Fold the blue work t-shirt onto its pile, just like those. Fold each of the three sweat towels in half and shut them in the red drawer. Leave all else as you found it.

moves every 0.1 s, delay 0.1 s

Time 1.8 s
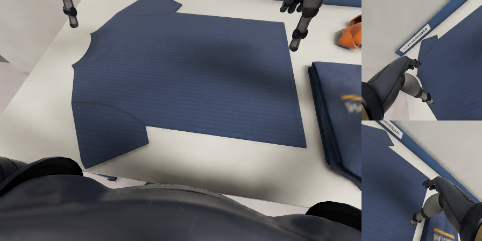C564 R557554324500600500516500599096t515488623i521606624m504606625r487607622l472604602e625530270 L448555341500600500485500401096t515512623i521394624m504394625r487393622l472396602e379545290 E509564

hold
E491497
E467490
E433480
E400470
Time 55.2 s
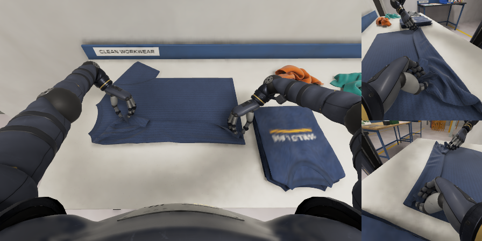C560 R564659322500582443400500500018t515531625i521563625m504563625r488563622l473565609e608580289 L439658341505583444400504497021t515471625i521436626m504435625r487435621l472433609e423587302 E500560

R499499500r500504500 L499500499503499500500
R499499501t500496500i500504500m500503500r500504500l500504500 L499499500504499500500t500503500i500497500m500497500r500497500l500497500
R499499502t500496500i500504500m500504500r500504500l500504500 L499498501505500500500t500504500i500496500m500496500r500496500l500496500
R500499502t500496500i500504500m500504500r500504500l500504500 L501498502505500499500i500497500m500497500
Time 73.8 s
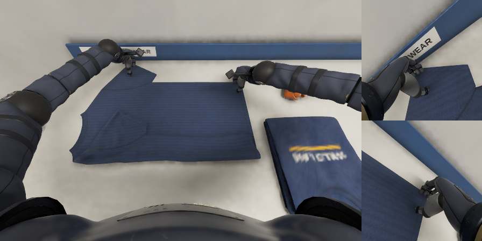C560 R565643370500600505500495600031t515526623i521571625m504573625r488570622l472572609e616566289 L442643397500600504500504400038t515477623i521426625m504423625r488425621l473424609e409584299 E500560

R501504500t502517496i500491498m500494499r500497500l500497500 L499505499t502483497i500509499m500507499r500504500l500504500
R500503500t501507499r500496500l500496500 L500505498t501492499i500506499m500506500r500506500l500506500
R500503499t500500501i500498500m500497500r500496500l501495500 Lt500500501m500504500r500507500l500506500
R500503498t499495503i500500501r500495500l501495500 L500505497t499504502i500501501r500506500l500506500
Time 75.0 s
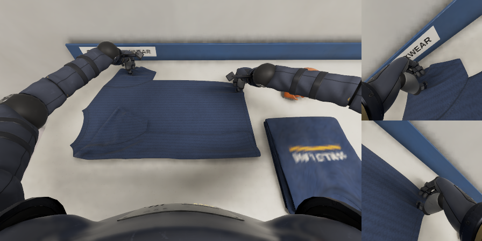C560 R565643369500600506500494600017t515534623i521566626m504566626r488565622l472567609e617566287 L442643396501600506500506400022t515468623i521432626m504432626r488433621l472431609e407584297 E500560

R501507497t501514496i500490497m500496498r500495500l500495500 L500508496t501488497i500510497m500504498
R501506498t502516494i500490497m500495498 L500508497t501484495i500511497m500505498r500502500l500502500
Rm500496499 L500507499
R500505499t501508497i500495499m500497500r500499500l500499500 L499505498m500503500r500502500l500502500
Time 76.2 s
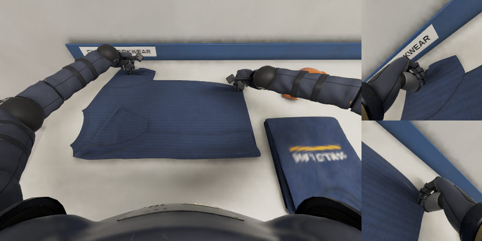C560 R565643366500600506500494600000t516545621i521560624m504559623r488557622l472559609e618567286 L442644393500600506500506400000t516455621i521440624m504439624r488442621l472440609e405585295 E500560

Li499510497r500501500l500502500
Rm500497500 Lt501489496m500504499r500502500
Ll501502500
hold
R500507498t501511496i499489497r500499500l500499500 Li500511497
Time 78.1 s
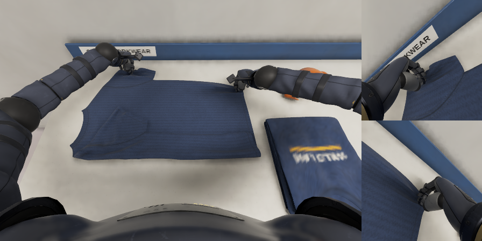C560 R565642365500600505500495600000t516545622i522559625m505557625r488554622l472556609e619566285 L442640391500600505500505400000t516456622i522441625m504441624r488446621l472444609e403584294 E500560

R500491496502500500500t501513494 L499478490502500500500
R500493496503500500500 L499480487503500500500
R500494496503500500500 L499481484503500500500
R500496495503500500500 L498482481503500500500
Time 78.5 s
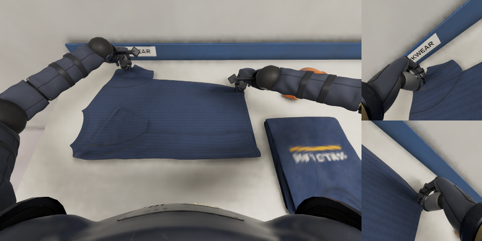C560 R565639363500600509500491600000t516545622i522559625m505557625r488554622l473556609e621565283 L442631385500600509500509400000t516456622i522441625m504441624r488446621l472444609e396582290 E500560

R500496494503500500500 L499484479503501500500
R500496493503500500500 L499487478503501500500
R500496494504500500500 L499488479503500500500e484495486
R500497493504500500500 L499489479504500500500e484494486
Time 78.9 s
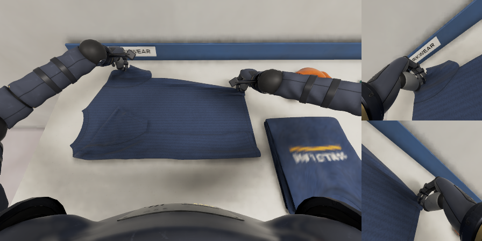C560 R565637361500599513500487599000t516545622i522559625m505557625r488554622l473556609e622566281 L441625378500599514500514401000t516455622i522441625m504441624r488446621l472444609e390581285 E500560

R500498493505500500500 L499491478505500500500
R500498493506500500500 L499493476505500500500
R500497492506500500500 L499493476505500500500m500504499
R500498492505500500500 L499495476505500500500
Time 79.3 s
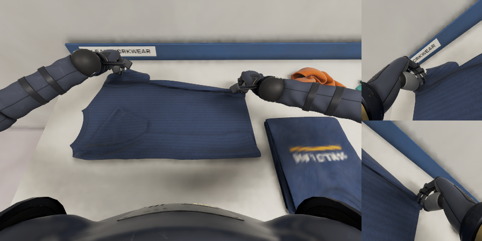C560 R565636358500597522500478597000t516545622i522559625m505557625r488554622l473556609e625567276 L441620367500597523500523403000t516455622i522441625m504441624r488446621l472444609e382579276 E500560

R500499493505500500500 L499496478505500500500
R500499495504500500500 L499498484503500500500t501487494i498512496
R500500497502500500500 L500500489502500500500
R500500499 L500500495
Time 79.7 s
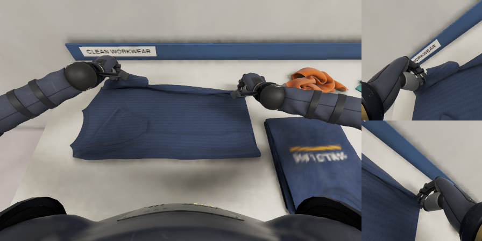C560 R565635356500596528500472596000t516545622i522559625m505557625r488554622l473556609e626568274 L441619360500596528500528404000t516456622i521442625m504442625r488446621l472444609e378579270 E500560

Lr500501500l500501500
L500500500t502486494m500504498
hold
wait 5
R500500499501500500500 L500500497501500500500
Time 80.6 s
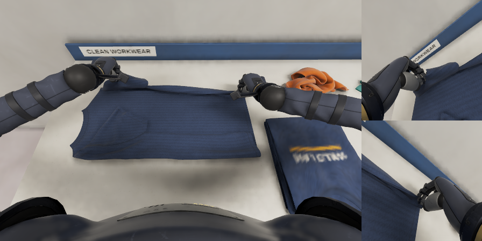C560 R565635356500596528500472596000t516545622i522559625m505557625r488554622l473556609e626568274 L440619359500596528500528404000t515456622i521442625m504442624r488447621l472445609e378579270 E500560

R500500497502500500500 L500501493502500500500
R500500496504500500500 L500503488503500500500
R500500495505500500500 L500504484504501500500
R500501494505500500500 L499505482505501500500
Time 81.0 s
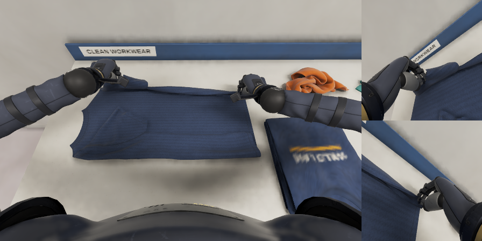C560 R565635355500595532500468595000t516545622i522559625m505557625r488554622l473556609e627569272 L441620355500595532500532405000t515456622i521442625m504442624r488447621l472445609e376579266 E500560

R500501494506500500500 L499507481505500499500
R500500494506500500500 L499508481506500499500
R500501494505500501500e501502496 L500508482506500500500
R500501494505500501500e501502496 L500509484505500500500
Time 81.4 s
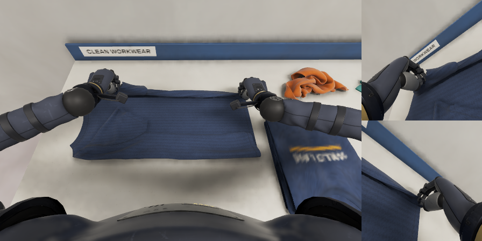C560 R565635353500592540500460592000t516545622i522559625m505557625r488554622l473556609e628571269 L440623348501592540499540408000t515455622i521442625m504442624r488447621l472445609e373580259 E500560

R500501495505500500500e501503496 L500510485504500500500
R500502495505500500500 L499511485504500500500
R500502494504500500500 L499512485504500500500
R500503494503500500500 L500514486504500500500e499502492
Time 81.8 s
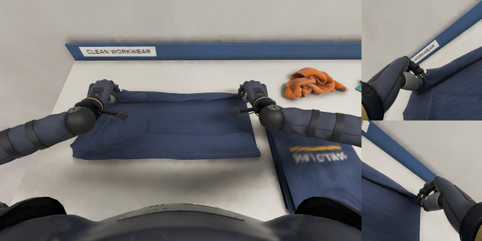C560 R565636351500589546500454589000t516545622i522559625m505557625r488554622l473556609e628572268 L440627342501589545500545411000t515455622i521442626m504442624r488447621l472445609e372581254 E500560

R500504495504500500500 L500515487503500500500
R500505495504500500500 L499515489503500500500
R500504496503500500500 L500515490503500500500
R500503497502500500500 L500511492
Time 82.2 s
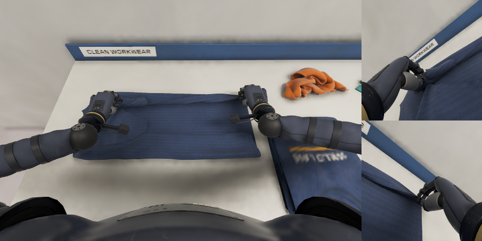C560 R565638349500586551500449586000t516546622i522559625m505557625r488554622l473556609e628574266 L440633336501587550499550413000t515455622i521442626m504442624r488447621l472445609e372583251 E500560

R500502498 L500507495501500500500
L500504498
hold
hold
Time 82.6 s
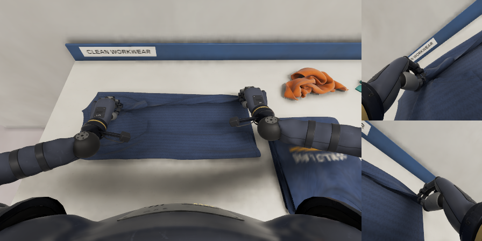C560 R565638348500585552500448585000t516546622i522559625m505557625r488554622l473556609e628575266 L440637334501586552499552414000t515455622i521442626m504442624r488447621l472445609e372584249 E500560

hold
R500500499 L500499498
L500499496
R501500498 L499499492
R501500497 L499500490
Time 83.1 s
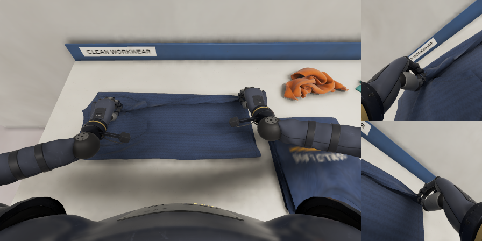C560 R565638347500585552500448585000t516546622i522559625m505557625r488554622l473556609e629575265 L440636333501586552499552414000t515455622i521442626m504442624r488447621l472445609e372584248 E500560

R500500496 L499500488
R500500497 L500500487
R500500497 L500500487
R500500497 L500501488
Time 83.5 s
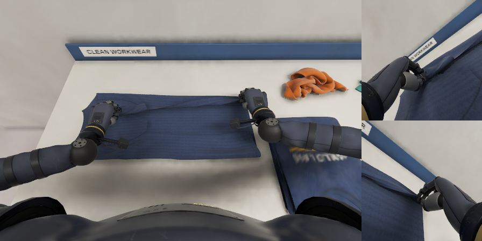C560 R565639346500585552500448585000t516546622i522559625m505557625r488554622l473556609e629575265 L440636328501586552499552414000t515455622i521442626m504442624r488447621l472445609e371582246 E500560

R500500497 L500502488
R500501497 L500502489
R500501498 L500502492
L500502495
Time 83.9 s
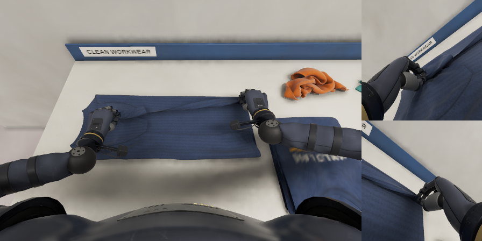C560 R565639345500585552500448585000t516546622i522559625m505557625r488554622l473556609e629575264 L440637323501586552499552414000t515455622i521442626m504442624r488447621l472445609e370582244 E500560

hold
hold
R500500499
hold
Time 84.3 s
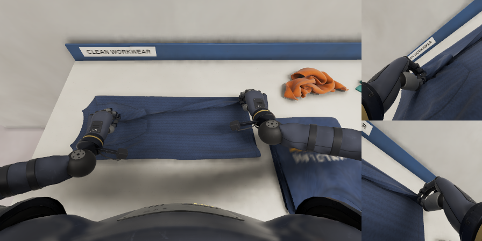C560 R565639345500585552500448585000t516546622i522559625m505557625r488554622l473556609e629575264 L440638322501586552499552414000t515455622i521442626m504442624r488447621l472445609e370582243 E500560

hold
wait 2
R500500500499500500500 L500500500499500500500
R500500501497500500500t500507497i499491497m500498499r500501500l500501500 L500500500497500500500t501492497i500510497m500503499r500499500l500499500
R500499501496500500500t499496501i499497499m499502500r500505500l500505500 L500499500496500500500t500503501i500503499m500499500r499495500l500494500
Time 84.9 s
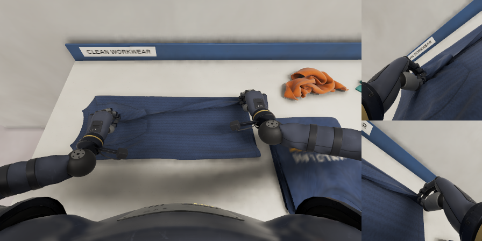C560 R565639345500586550500450586000t516545622i522559625m505557625r488554622l473556609e629575264 L440638322501587550499550413000t516455622i521442626m504442624r488447621l472445609e370581244 E500560

R500499501495500500500t499488503i499501500m499504501r500507500l500506500 L500499501496500500500t500511503i500498500m500497501r500492500
R500499501495500500500t499486503i499503500m500505501r500507500l500507500 L500499501495500500500t499513503i500496500m500496501r500492500l500493500
R500498501495500500500t499486502i500507501m500506501r500507500l500507500 L500499501495499500500t499514502i500493500m500495501r500493500l500493500
R500498502495500499500t500494500i500504500m500503500r500504500l500504500 L500498501495499501500t500506500i500497500m500498500r500497500l500496500
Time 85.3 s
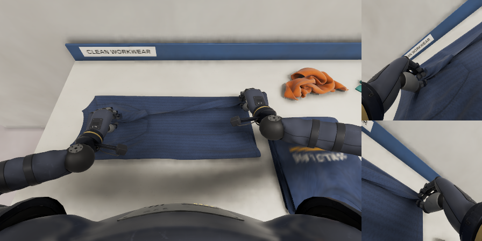C560 R565639345500590544500456590015t515532625i521562625m504562625r488562622l472564609e629573265 L440637322500590544500544410015t515468625i521438625m504438625r488438621l472437609e370580245 E500560

R500499502495500499500t500495500i500505500m500505500r500506500l500506500 L500498501495500500500t500506500i500495500m500495500r500495500l500494500
R500499502494500500500t500498500i500502500m500502500r500503500l500503500 L500499501495500500500t500501500i500498500m500498500r500498500l500497500
R500498502494500500500t500494500i500506500m500506500r500506500l500506500 L500499502494500500500t500505500i500494500m500494500r500494500l500494500
R500498502493500500500t500497500i500503500m500503500r500503500l500503500 L500499502493500500500t500502500i500497500m500497500r500497500l500497500
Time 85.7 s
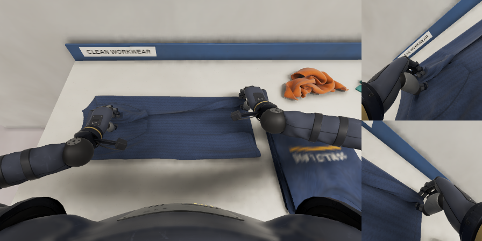C560 R565638345500593536500464593025t515527625i521566625m504566625r488567622l472569609e629571267 L440637322500593536500536407024t515473625i521434625m504434625r488433621l472431609e370579247 E500560

R500498503490500500500t500494500i500506500m500506500r500506500l500506500 L500498503490500500500t500506500i500493500m500493500r500493500l500494500
R499497505487500500500t500497500i500503500m500503500r500503500l500503500 L500497505487500500500t500503500i500498500m500498500r500498500l500498500
R499496506485500500500t500494500i500506500m500506500r500506500l500506500e496486515 L501496507485500500500t500507500i500494500m500494500r500494500l500494500
R499495506485500500500t500497500i500503500m500503500r500502500l500503500 L501495508485500500500t500503500i500498500m500498500r500498500l500498500
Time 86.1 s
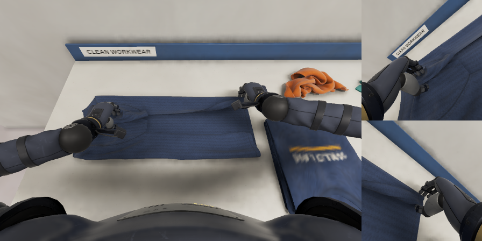C560 R565637347500598518500482598036t515522624i521572625m504572625r488573622l472575610e628567271 L440636324500598518500518402035t515478625i521429625m504429625r488428621l472426609e370578251 E500560

R499494507485500500500t500494500i500506500m500506500r500506500l500506500 L502494509486500500500t500507500i500493500m500493500r500493500l500493500
R498494508485500500500t500497500i500503500m500503500r500503500l500503500 L502494509486500500500t500502500i500498500m500498500r500498500l500498500e506497521
R498493508486500500500t500493500i500506500m500506500r500506500l500506500 L502494510485500500500t500507500i500493500m500493500r500493500l500493500
R498494508486500500500t500497500i500502500m500502500r500502500l500502500 L502494511485500500500t500502500i500498500m500498500r500498500l500498500
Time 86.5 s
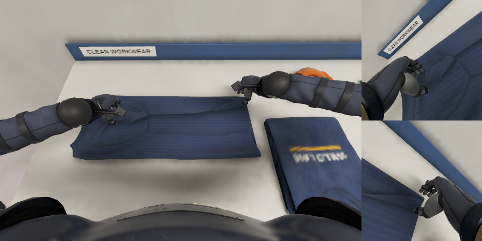C560 R564635349500600496500504600047t515516624i521578625m504578626r488578622l472580610e625562278 L440634327500600497500497400045t514483625i521423625m504423626r488423621l472420610e372577260 E500560

R498494509486500500500t500494500i500506500m500506500r500506500l500505500 L503494511486500500500t501507500i500494500m500494500r500494500l500495500
R498493508487500500500t500497500i500503500m500503500r500503500l500503500 L502494510488500500500t501502500i500498500m500498500r500498500l500498500
R499494506491500500500t501496500i500504500m500504500r500505500l500504500 L501495508491500500500t500505500i500495500m500495500r500495500l500495500
R499497504494500500500i500502500 L501497505494500500500
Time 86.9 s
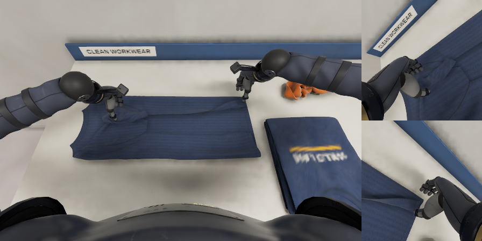C560 R563632352500598478500522598056t515511625i521582625m504583626r488583622l472585610e621560284 L441631330500598478500478402055t515488625i521418625m504418626r487418621l472415610e376578268 E500560

R499498502m500502500r500502500 L501498502
R500499500t500499500
L500500499500500500500
hold
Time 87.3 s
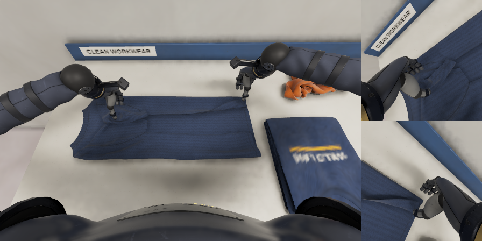C560 R563632352500597476500524597060t515510625i521584625m504584626r488585622l472587610e620559285 L442631331500597476500476403060t515490625i521416625m504416626r487415621l472413610e377578269 E500560

L500500500
hold
R499501499 L502501501
R498504498 L506504501
R497507496 L510508502
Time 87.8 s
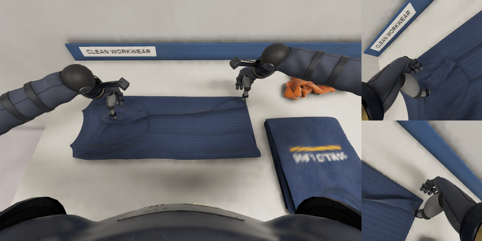C560 R563632352500597476500524597060t515510625i521584625m504584625r488585622l472587610e620560285 L442631331500597476500476403060t515490625i521416625m504416626r487415621l472413610e377578269 E500560

R496509494 L514512502
R496508489 L512511499
R498505484 L506506493
R500502479e507497492 L501502484
